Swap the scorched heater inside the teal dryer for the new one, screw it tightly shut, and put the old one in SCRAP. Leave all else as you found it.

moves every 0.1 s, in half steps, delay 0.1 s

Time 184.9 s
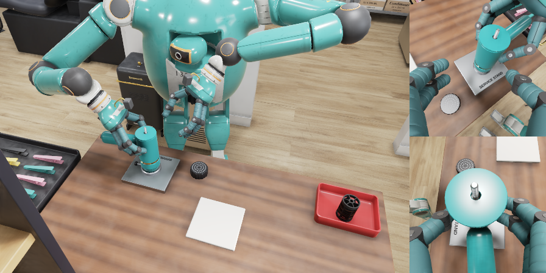C543 R459657414564575487480499402050t500465645i512534646m488531646e372641471 L482642419441570461437490577077t500548646i512454647m488454647e588582443

Rt500497500i500503500m500503500 L518522492566424519500e496516494
Rt500496500i500504500m500505500 L518522492566418517500e492518492
Rt500487500i500513500m500515500 L518522494562416514500e490518492
R500496500t500486500i500514500m500517500 L518520492558414512500e488516492
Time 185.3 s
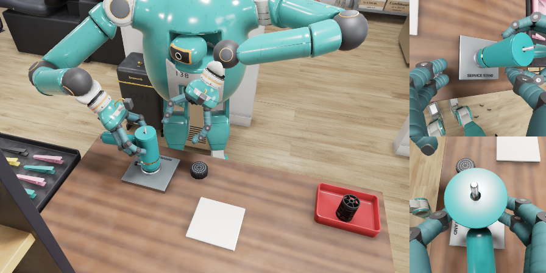C543 R459657414564575487480499402058t500461645i512538646m488535646e372641471 L486647417452582469412453509080t500549646i512452647m488453647e587587441

R492486502m500514500 L516522492556410510500e484516490
R480472504 L516524494554408508500e480514490
R466454506 L514524494550406506500e478512490
R452444510500502498500 L512526494546404502500e476512488
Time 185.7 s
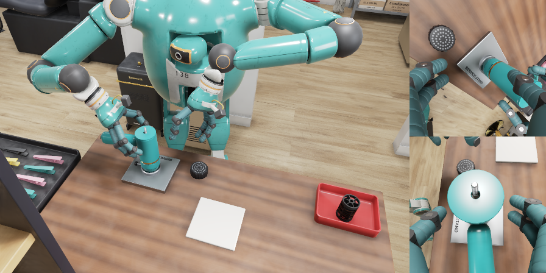C543 R457654414564575487480499402084t500449645i512550646m488550646e371639472 L490652416463590476431456443080t500549646i512452647m488453647e585590440

R436452509500504492500 L512526494542404500500e474512488
R426466509498506488500 L512524494538402498500e476510488
R420478509496510484500 L512526494536398496500e472510488
R422486509498510484500 L510528494532400494500e470510490
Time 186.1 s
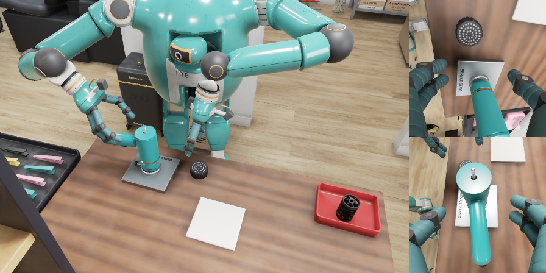C543 R441643416569571483476499403085t500448645i512550646m488551646e362634484 L493659414479597486502486401080t500549646i512452647m488453647e578593437

R440490506498508488500 L510526494528398492500e468508490
R464494502498504492500 L510528496524398490500
R486498500500502496500 L508528496520404488500
L506522494514414486500
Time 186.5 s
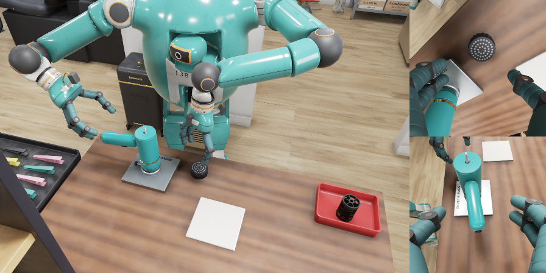C543 R429641418573564478471500404086t500448645i512550646m488551646e360635492 L496665414492600495570502429080t500549646i512452647m488453647e571596434

R500500500 L504516496510438490500
L502512500506462494500
L502506500502482496500
hold
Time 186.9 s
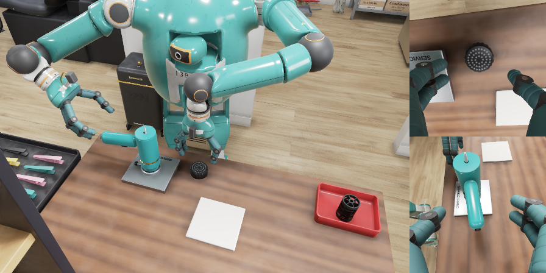C543 R429641418573565478471500404086t500448645i512550646m488551646e360635492 L497668413500600500593500463080t500549646i512452647m488453647e567597434

hold
hold
L500512500t500494500i500505500m500505500
L502526500
L502538498
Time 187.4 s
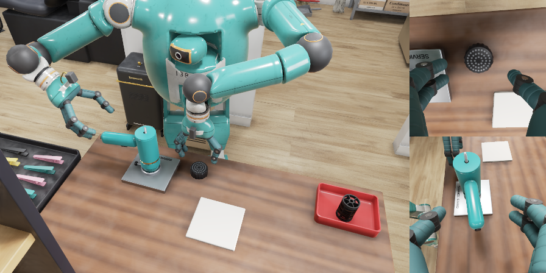C543 R429641418573565478471500404086t500448645i512550646m488551646e360635492 L497669413500600500593500464078t500548646i512453647m488453647e567597434

L500540498i500505500m500505500
L500540500t500496500i500505500m500505500
L500536500i500505500m500505500
L500528500t500496500i500505500m500505500
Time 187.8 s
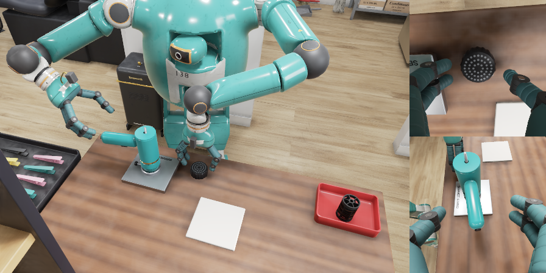C543 R429641418573565478471500404086t500448645i512550646m488551646e360635492 L497678413500600500593500464065t500542646i512460647m488460647e566603434

L500522500t500495500i500505500m500505500
Lt500495500i500505500m500505500
L500504500t500495500i500505500m500505500
Lt500495500i500505500m500505500
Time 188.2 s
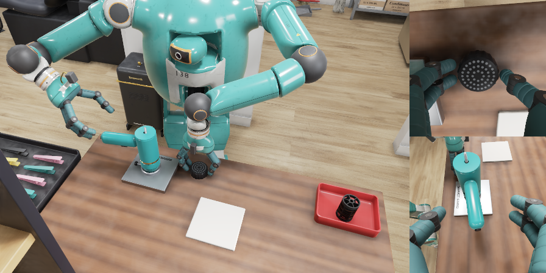C543 R429641418573565478471500404086t500448645i512550646m488551646e360635492 L497682413500600500593500464054t500537646i512465647m488465647e566605434

Lt500495500i500505500m500505500
Lt500494500i500505500m500505500
Lt500499500i500501500m500501500
Lt500490497i500507498m500507498
Lt500481494i500514496m500514496
Lt500474491i500520494m500519494
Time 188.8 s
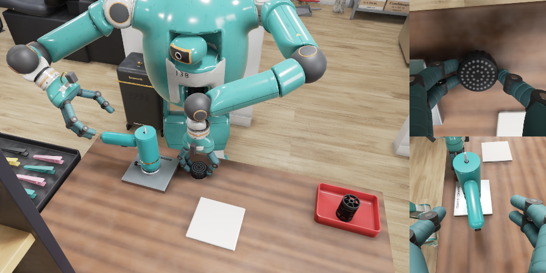C543 R429641418573565478471500404086t500448645i512550646m488551646e360635492 L497682413500600500593500464046t500533646i512469647m488470647e566605434

Lt500476492i500519495
L500496500t500476492i500520495m500519495
L500480500
L496460496
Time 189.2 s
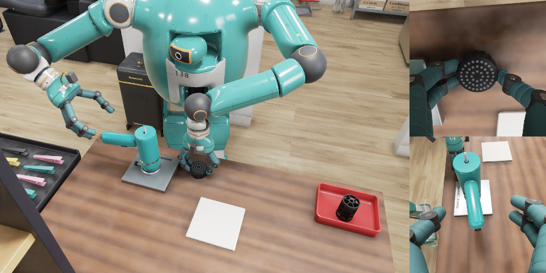C543 R429641418573565478471500404086t500448645i512550646m488551646e360635492 L497682413500600500593500464044t500531645i512469646m488470646e566605434

L486434484
L474414470
L464406458
L458404452
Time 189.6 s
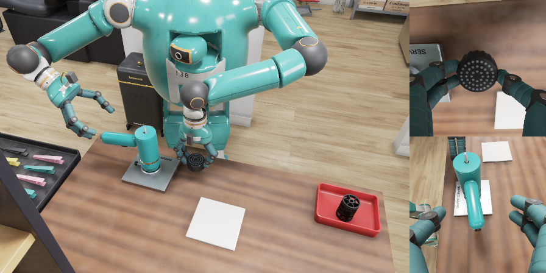C543 R429641418573565478471500404086t500448645i512550646m488551646e360635492 L493666408500600500593500464044t500531645i512469646m488470646e561595433

L452404454
L446408460
L442418472
L438430486
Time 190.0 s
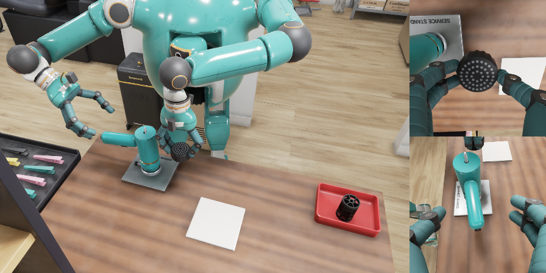C543 R429641418573565478471500404086t500448645i512550646m488551646e360635492 L484648400500600501593500464044t500531645i512469646m488470646e550588432

L434446501
L430460515
L426470527
L428478531
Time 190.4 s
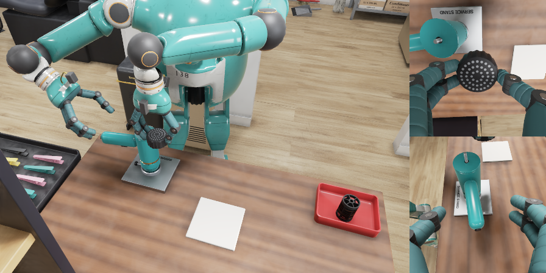C543 R429641418573565478471500404086t500448645i512550646m488551646e360635492 L467634400500600501593500464044t500531645i512469646m488470646e531581436

L450496524
L476512512
L494514502
L500506500
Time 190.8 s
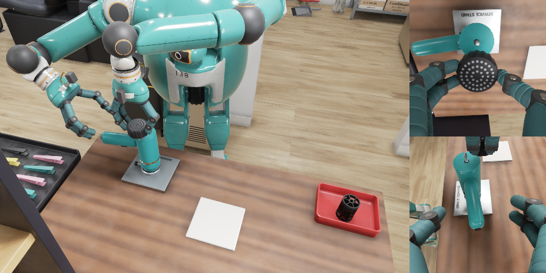C543 R429641418573565478471500404086t500448645i512550646m488551646e360635492 L458634405500600500593500464044t500531645i512469646m488470646e524581438

hold
hold
L502500508
L506502518
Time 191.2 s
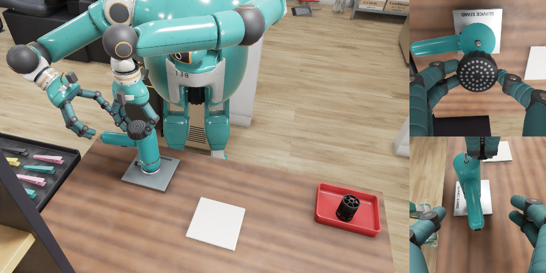C543 R429641418573565478471500404086t500448645i512550646m488551646e360635492 L458634405500600500593500464044t500531645i512469646m488470646e525581438

L510502526
L512502530
L510502526
L506502518
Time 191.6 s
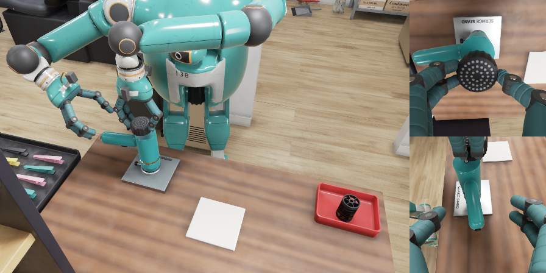C543 R429641418573565478471500404086t500448645i512550646m488551646e360635492 L460635410500600500593500464044t500531645i512469646m488470646e529581436

L504500510
hold
hold
hold
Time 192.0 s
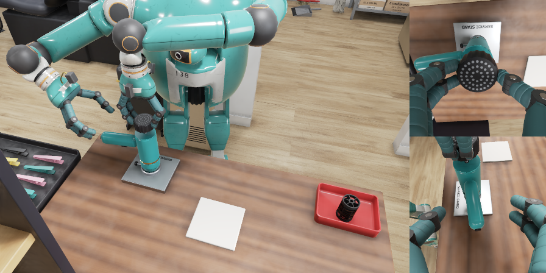C543 R429641418573565478471500404086t500448645i512550646m488551646e360635492 L461635413500600500593500464044t500531645i512469646m488470646e531581436

L500504500
L500506500
L500508500
L500510500
L500510500
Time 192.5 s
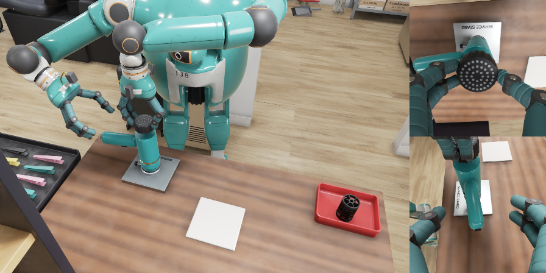C543 R429641418573565478471500404086t500448645i512550646m488551646e360635492 L461636413500600500593500464044t500531645i512469646m488470646e531582436

L500510500
L500510500
L500510500
L500508500
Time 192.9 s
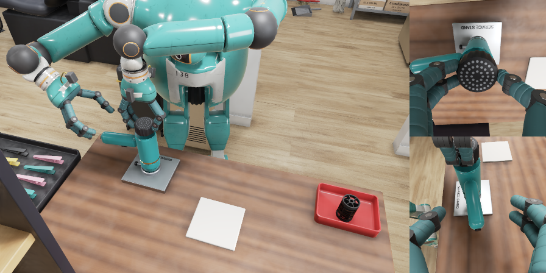C543 R429641418573565478471500404086t500448645i512550646m488551646e360635492 L461638413500600500593500464044t500531645i512469646m488470646e532582436

L500508500
L500510500
L500510500
L500500500
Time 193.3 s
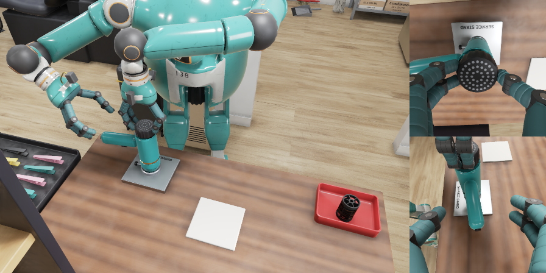C543 R430641418573565478471500404086t500448645i512550646m488551646e360635492 L461640412500600500593500464044t500531645i512470646m488470646e532583435

hold
hold
hold
hold
hold
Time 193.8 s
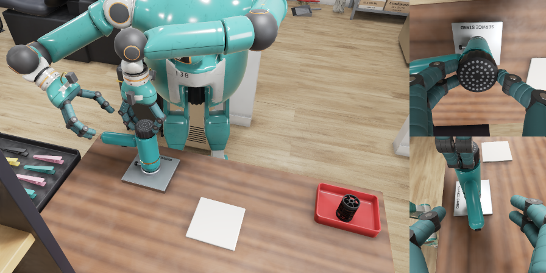C543 R429641418573565478471500404086t500448645i512550646m488551646e360635492 L461640412500600500593500464044t500531645i512470646m488470646e532583435

L498500500500512500500
L498500500498532500500
L500500500498564500500
L500500500500592500500
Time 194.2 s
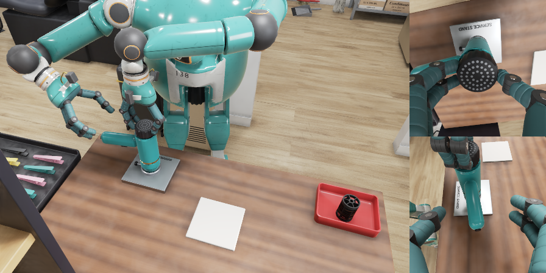C543 R430641418573565478471500404086t500448645i512550646m488551646e360635492 L461640412500600500581500441044t500531645i512469646m488470646e532584435

L500500500500604500500
L500500500500608500500
L500500500500608500500
L500500500500608500500
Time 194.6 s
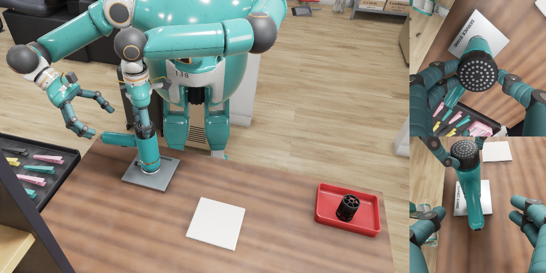C543 R429641418573565478471500404086t500448645i512550646m488551646e360635492 L460640413500600500514500401044t500531645i512469646m488470646e532585435

L502500500500608500500
L502500498498606500500
L502500498498608500500
L502500498500608500500
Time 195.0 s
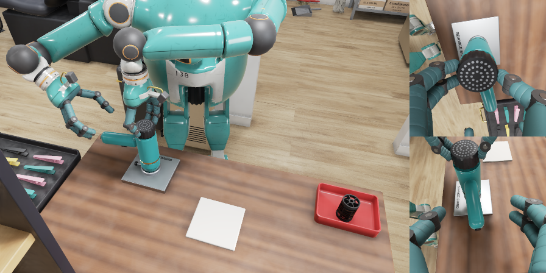C543 R429641418573565478471500404086t500448645i512550646m488551646e360635492 L460640413500600499437500422044t500531645i512469646m488470646e532586435

L502500498500608500500
L502500496500608500500
L502500496500606500500
L500500496500606502500
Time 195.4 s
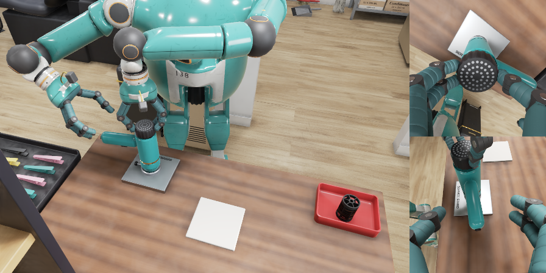C543 R429641418573565478471500404086t500448645i512550646m488551646e360635492 L461640413501600500400501493044t500531645i512470646m488470646e531587435

L500500496500608502500
L500500496500608500500
L500500496500608500500
L500500496502608502500
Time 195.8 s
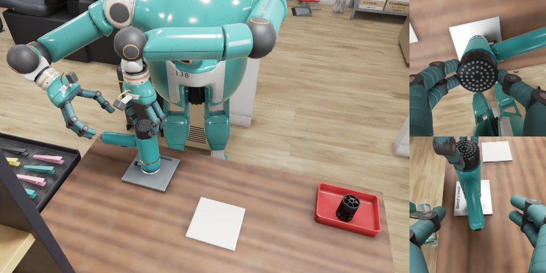C543 R429641418573565478471500404086t500448645i512550646m488551646e360635492 L461640413501600499426501567044t500531645i512470646m488470646e532588435

L498500496502608502500
L498500496500608500500
L498500496500608502500
L498500496500608502500
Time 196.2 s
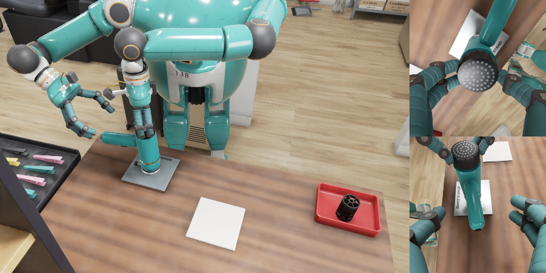C543 R430641418573565478471500404086t500448645i512550646m488551646e360635492 L461640413501600499499501600044t500532645i512470646m488471646e532589435

L498500498500608500500
L496500498502608500500
L496500498502610500500
L498500500502600500500
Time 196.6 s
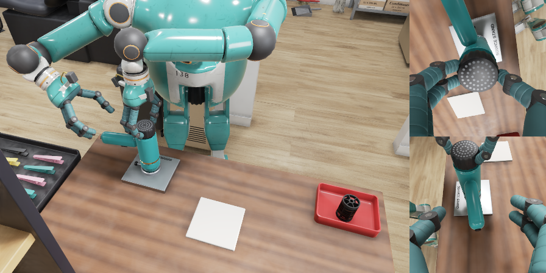C543 R429641418573565478471500404086t500448645i512550646m488551646e360635492 L461640413501600500565500576044t500532645i512470646m488471646e532590435

L498500500500562500500
L498500500500522500500
hold
hold
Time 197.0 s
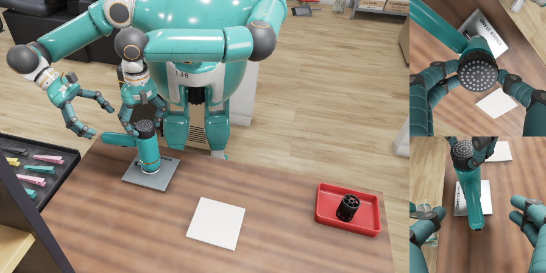C543 R429641418573565478471500404086t500448645i512550646m488551646e360635492 L461640413500600499588500547044t500532645i512470646m488471646e532590434

Lt500481496i500514497m500514497
Lt500494499i500505499m500505499
L498502500502498500500t500501500i500499500m500499500
L498502500502490500500t500502500i500498500m500498500
L500502500500452500500t500502500i500496500m500496500
L500500500500414498500t500503500i500495500m500496500
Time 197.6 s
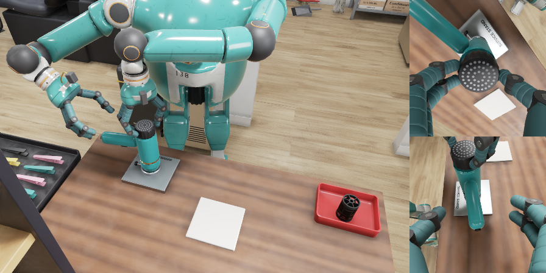C543 R429641418573565478471500404086t500448645i512550646m488551646e360635492 L461640413500600500580500560050t500536645i512468646m488469646e532590435

L500500500500396498500t500504500i500494500m500494500
L500500500498392500500t500504500m500495500
L500500500498394500500t500501500
L500500500500392500500
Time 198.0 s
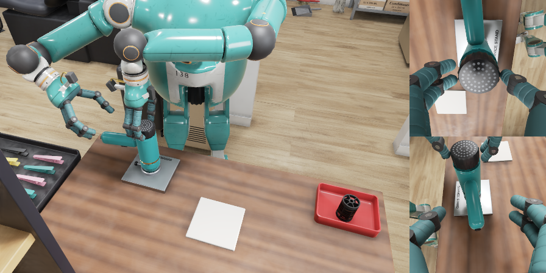C543 R429641418573565478471500404086t500448645i512550646m488551646e360635492 L461640412500600499512501599059t500539645i512463646m488464646e532589435

L500500500500392500500
L500500500500392500500
L500500500500392500500
L500500500500392500500e500504500
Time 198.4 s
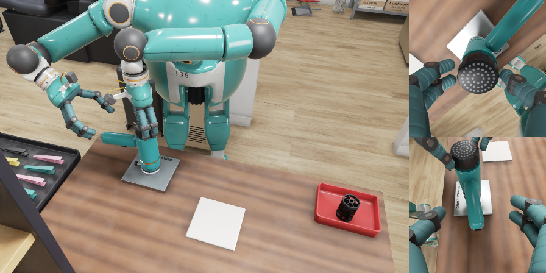C543 R429641418573565478471500404086t500448645i512550646m488551646e360635492 L461640413500600500436500577059t500539645i512463646m488463646e532588435

L500500500500392500500
L500500500500392498500
L500500500500392498500
L500500500500394500500
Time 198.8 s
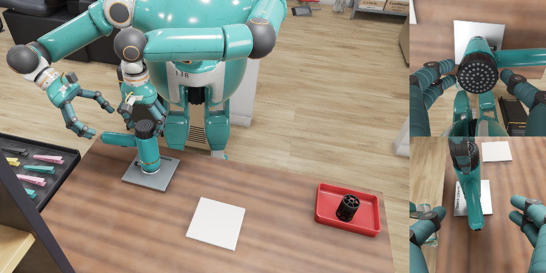C543 R429641418573565478471500404086t500448645i512550646m488551646e360635492 L461640412501600500401501516059t500539645i512463646m488463646e532588435

L500500500498392500500
L500500500498392500500
L500500500500392500500
L500500500500392500500
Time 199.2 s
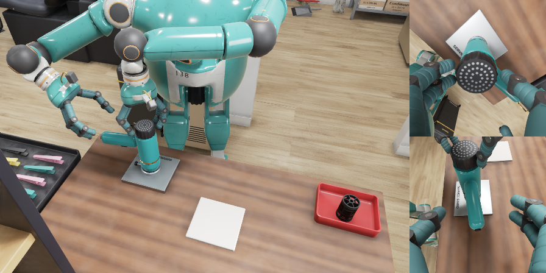C543 R429641418573565478471500404086t500448645i512550646m488551646e360635492 L461640413500600500427500432059t500539645i512463646m488463646e532587435

L500500500500392498500
L500500500500392500500
L500500500500392500500
L502500500500392500500
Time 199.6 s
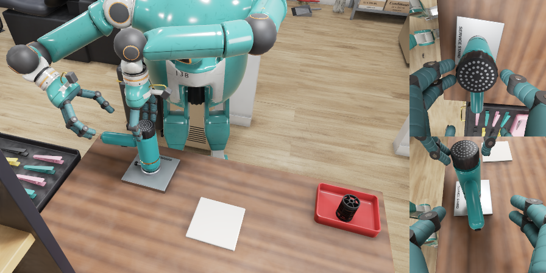C543 R429641418573565478471500404086t500448645i512550646m488551646e360635492 L460640413500600500490500400059t500539645i512463646m488463646e532586435

L500500500500394500500
L500500500500392500500
L500500500500392500500
L500500500500400498500
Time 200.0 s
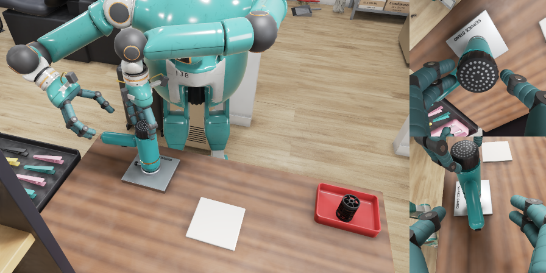C543 R429641418573565478471500404086t500448645i512550646m488551646e360635492 L461640413500600500573500432059t500539645i512463646m488463646e532584435

L500500500500438498500
L500500500500478500500
hold
hold
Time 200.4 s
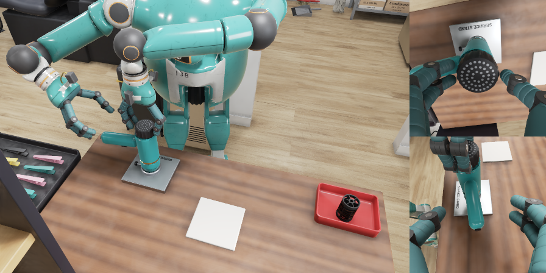C543 R429641418573565478471500404086t500448645i512550646m488551646e360635492 L461640412500600500589499455059t500539645i512463646m488463646e532583436

Lt500496500i500504500m500504500
L500498502500502500500t500495500i500505500m500505500
L498498502500506500500t500495500
L498500500500508500500t500495500i500505500m500505500
L500500500500514500500t500498500i500505500m500505500
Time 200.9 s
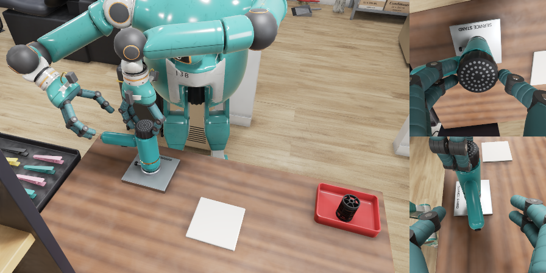C543 R429641418573565478471500404086t500448645i512550646m488551646e360635492 L461640413500600500588499452051t500535646i512467646m488467646e531583436

L500500502500526500500t500501500i500505500m500505500
L498500500500558500500t500496499i500502500m500502500
L500500500500588500500t500485496i500508498m500508498
L500500500502602500500t500476493i500514496m500514496
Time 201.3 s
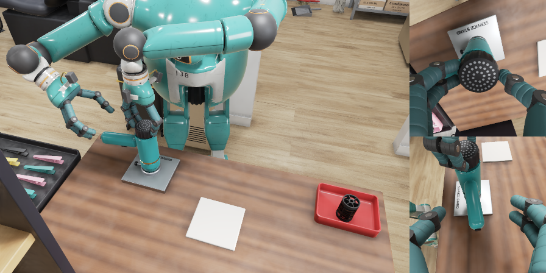C543 R429641418573565478471500404086t500448645i512550646m488551646e360635492 L460640413501600499568499426048t500535646i512469647m488470647e532584435

L500500500502606500500t500474492i500517495m500517495
L500498500500606502500i500518495m500518495
L500498500500606502500
L500498500500606500500
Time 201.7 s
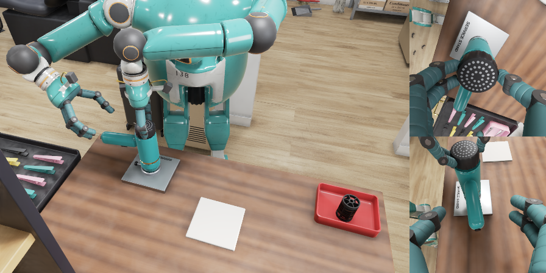C543 R429641418573565478471500404086t500448645i512550646m488551646e360635492 L461640413500600500495500400044t500532645i512470646m488471646e532586435

L500500500500606500500
L500500500500606500500
L500498500500606500500
L500498500500606502500
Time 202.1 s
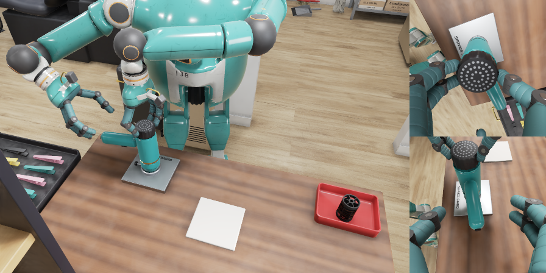C543 R429641418573565478471500404086t500448645i512550646m488551646e360635492 L461640413501600500424500435044t500532645i512470646m488470646e531587435

L500500498500606502500
L498500498500606500500
L498498498500606500500
L498498498500606500500
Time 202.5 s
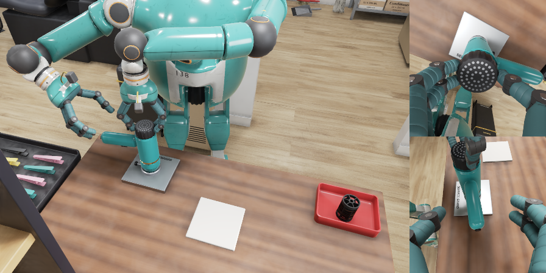C543 R430641418573565478471500404086t500448645i512550646m488551646e360635492 L461640413500600500400500509044t500531645i512470646m488470646e532588435

L498500498500606500500
L498500498500606502500
L498500498502606502500
L498500498500606500500
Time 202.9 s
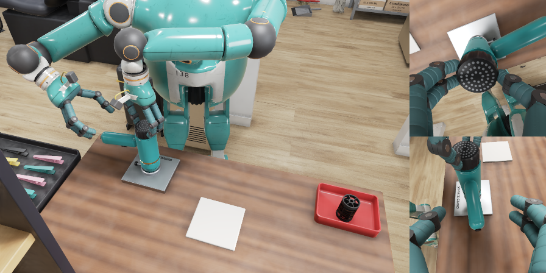C543 R430641418573565478471500404086t500448645i512550646m488551646e360635492 L461641413500600500437500578044t500532645i512470646m488470646e532589435

L496500498500606500500
L496500498502606500500
L496500498502606502500
L496500500500606502500
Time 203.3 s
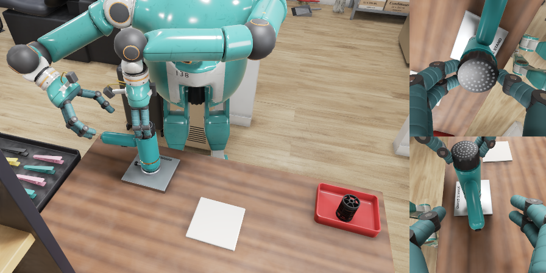C543 R430641418573565478471500404086t500448645i512550646m488551646e360635492 L461641413501600500502500600044t500532645i512470646m488471646e531589435

L496500500500606502500
L496500500502606500500
L496500500502598500500
L496500500500562500500
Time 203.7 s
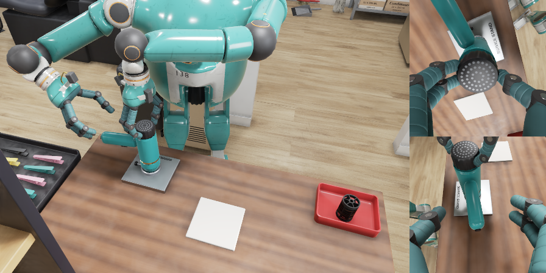C543 R430641418573565478471500404086t500448645i512550646m488551646e360635492 L461641413500600500579500562044t500532645i512470646m488471646e532590435

L496498502500524500500
hold
hold
Lt500481495i500514497m500514497
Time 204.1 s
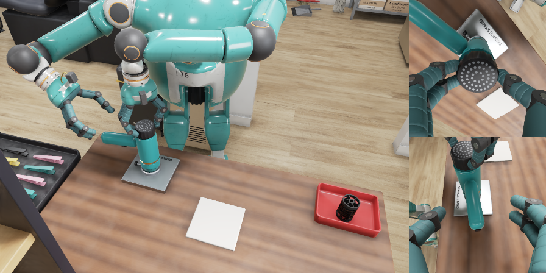C543 R430641417573565478471500404086t500448645i512550646m488551646e360635492 L461641413500600500589500545044t500532645i512470646m488471646e532590435

L496500502500498500500t500494499i500505499m500505499
L496500502500496500500t500501500i500499500m500499500
L498500502500488500500t500502500i500498500m500498500
L498500502500452500500t500502500i500496500m500496500
L498500502500414500500t500503500i500495500m500495500
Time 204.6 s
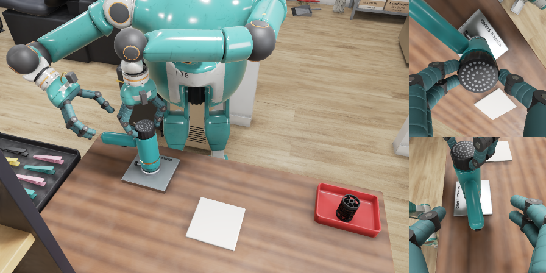C543 R429641417573565478471500404086t500448645i512550646m488551646e360635492 L461641413500600500585500553049t500535645i512469646m488469646e532590435

L500500500500396500500t500504500i500495500m500494500
L500500500500392500500
L500500500500392500500t500502500
L500500500500392500500e498504500
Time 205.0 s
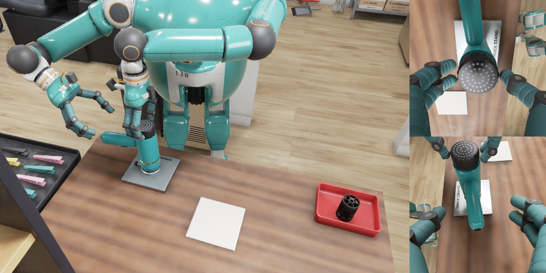C543 R429641418573565478471500404086t500448645i512550646m488551646e360635492 L460641413500600500524500597058t500539645i512464646m488464646e532589435

L500500500500392500500
L500500500500392500500
L500500500500390498500
L500500500500392498500
